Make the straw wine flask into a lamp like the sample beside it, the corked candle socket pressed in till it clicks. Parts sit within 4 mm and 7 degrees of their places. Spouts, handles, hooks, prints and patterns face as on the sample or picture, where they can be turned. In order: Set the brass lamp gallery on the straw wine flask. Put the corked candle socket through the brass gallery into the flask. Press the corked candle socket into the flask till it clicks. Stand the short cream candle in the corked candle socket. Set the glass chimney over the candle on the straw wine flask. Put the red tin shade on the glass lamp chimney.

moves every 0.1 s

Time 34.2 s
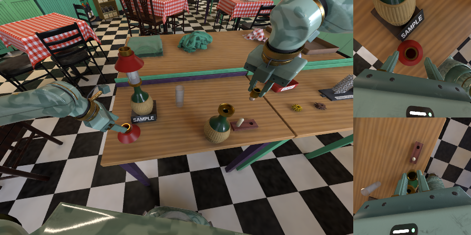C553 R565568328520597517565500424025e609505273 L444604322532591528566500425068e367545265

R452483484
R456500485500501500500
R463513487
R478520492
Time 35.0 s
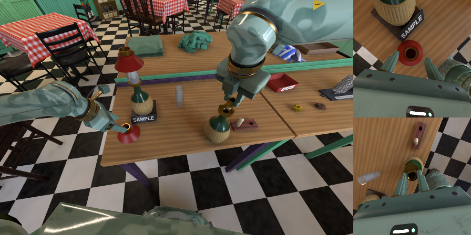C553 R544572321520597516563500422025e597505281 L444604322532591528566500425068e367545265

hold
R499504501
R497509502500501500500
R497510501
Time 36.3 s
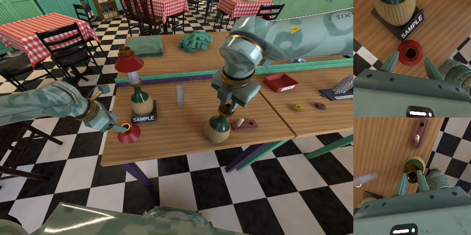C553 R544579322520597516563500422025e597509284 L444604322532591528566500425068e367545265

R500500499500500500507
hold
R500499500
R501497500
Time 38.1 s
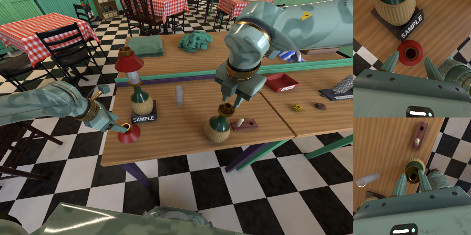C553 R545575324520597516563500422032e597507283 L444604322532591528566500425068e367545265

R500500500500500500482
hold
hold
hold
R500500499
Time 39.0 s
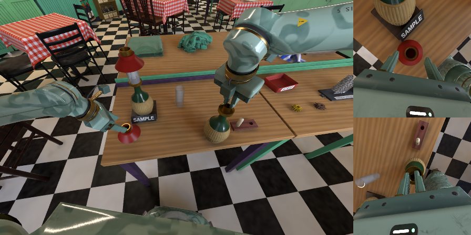C553 R545577324520596517563501422014e598508284 L444604322532591528566500425068e368545266

R501520499
R501524499
R502525499
R500501502500500500500 L500501502
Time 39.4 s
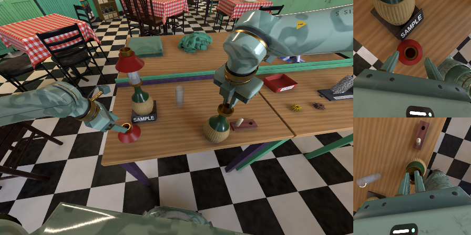C553 R545577325520596519563503422013e598508284 L444605322532591528566500425068e368545266

hold
R500502503
hold
hold
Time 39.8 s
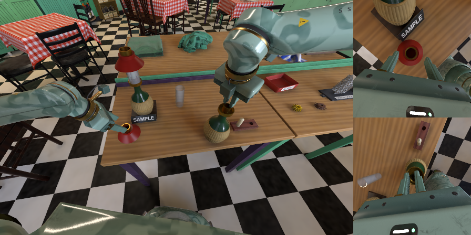C553 R545576325520596519563503422014e598508283 L444604322532591528566500425068e367545265

hold
R501501500
R501500500
hold
R500498500
R500496500
R500495500
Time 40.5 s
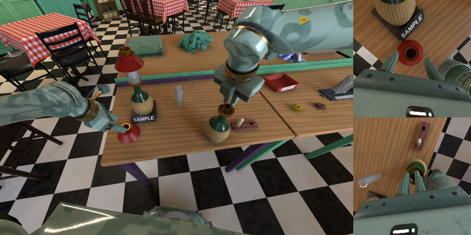C553 R545576324520596519563502422014e597507283 L444604322532591528566500425068e367545265

hold
R500499499
hold
R500499499500500500532
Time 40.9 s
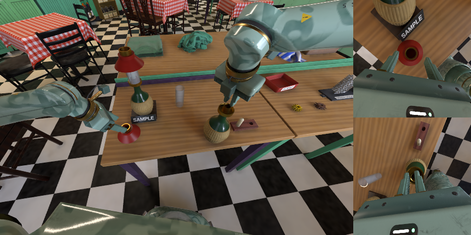C553 R545575324520596519563502422014e597507283 L444604322532591528566500425068e367545265

R501492500
R502483500500499500500
R512479503499496501500
R524481506498493501500
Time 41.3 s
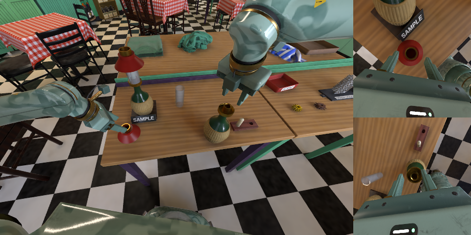C553 R547570325519596519564502424046e599504280 L444604322532591528566500425068e368545265

R534495510497490501500
R539512512497487501500
R538529511496485502500
R534538509496483502500
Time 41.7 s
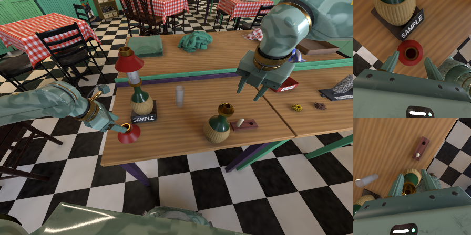C553 R560571329515597518575501434046e609508274 L444605322532591528566500425068e367545265

R528544507496483502500
R524547505496484502500
R518547503497486502500
R513545503498488502500
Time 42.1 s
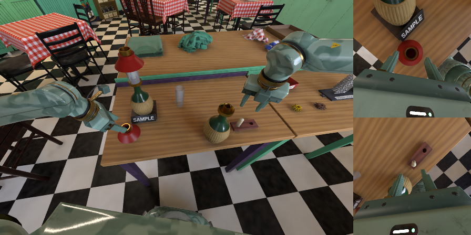C553 R571590332508599514588499453046e616520273 L444604322532591528566500425068e367545265

R507535502499493501500
R503525501499497500500
R501513500
hold
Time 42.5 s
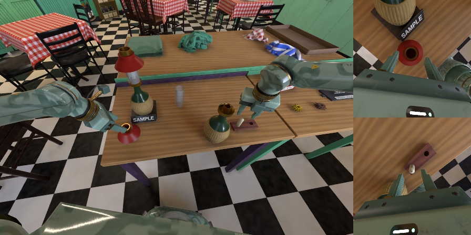C553 R574604333506599512592500462046e616526274 L444604322532591528566500425068e367545265

hold
hold
hold
R499507501
R499516502
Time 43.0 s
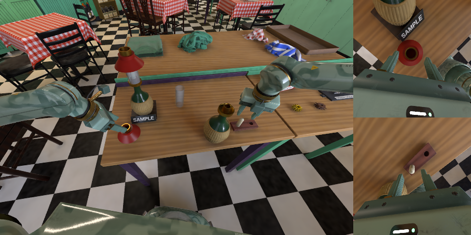C553 R574604333506599512592500462046e616526275 L444604322532591528566500425068e367545265

R500525502
R500528502
R500523501
R500516500
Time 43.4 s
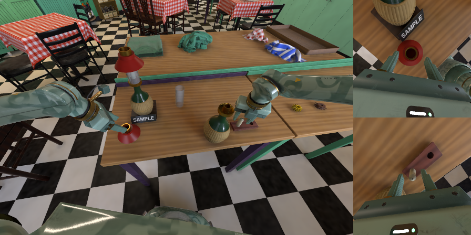C553 R574616334506599512592499462046e614532277 L444605322532591528566500425068e367545265

R500508500
hold
hold
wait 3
R501499500
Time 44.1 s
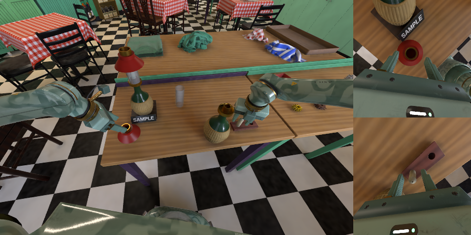C553 R574618334506599512592499462046e614533277 L444605322532591528566500425068e367545265

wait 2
R500499499
hold
R500499499500500500460
R500499500500500500460
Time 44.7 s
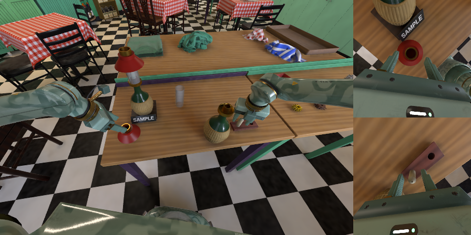C553 R574618334506599512592500462045e614533277 L444605322532591528566500425068e367545265

R500500500500500500460
R500500500500500500483
R500498499
R500492499
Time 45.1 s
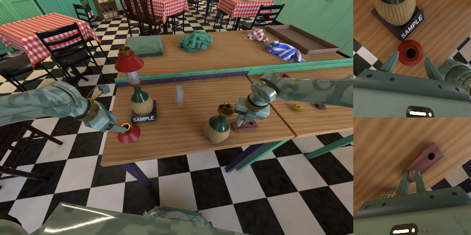C553 R574617334506599512592499462017e614533277 L444605322532591528566500425068e367545265

R500483499
R499473499
R497465498500499500500
R495457497
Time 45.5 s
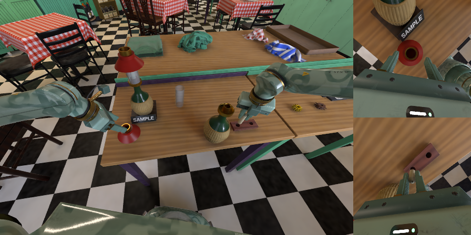C553 R574607334505599513593500462017e615528275 L444605322532591528566500425068e367545265

R492451496
R490448495
R487449494
R484451494500499500500
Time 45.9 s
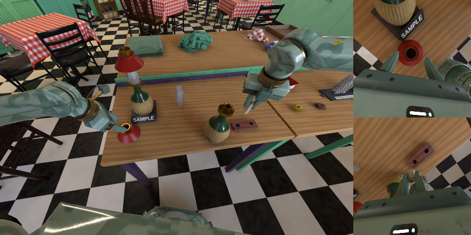C553 R570587332505599513593500463017e615517273 L444605322532591528566500425068e367545265

R482452493
R480452492
R476455490
R470462488
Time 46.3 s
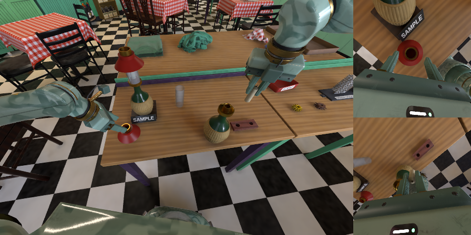C553 R561567329505599513593500463017e611507272 L444605322532591528566500425068e367545265

R466471487
R465488487499499500500
R468504488
R479514492
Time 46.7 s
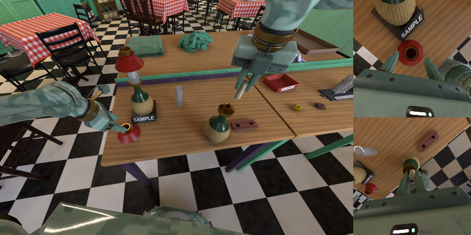C553 R547561324505599512593499464017e604502276 L444605322532591528566500425068e367545265

R491515496
R498510499
R500504499
hold
